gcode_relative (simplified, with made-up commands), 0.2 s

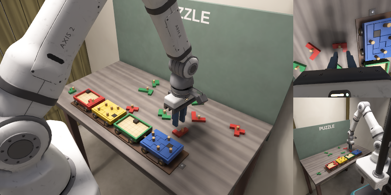R 519 44 58, -1 1 -100, -99 -14 1, 25. Base. Camera 115 -399 589, 43 69 -58, 84 -55 -3

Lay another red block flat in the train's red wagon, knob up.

G91 G1 X5.0 Y-8.5 Z-10.0
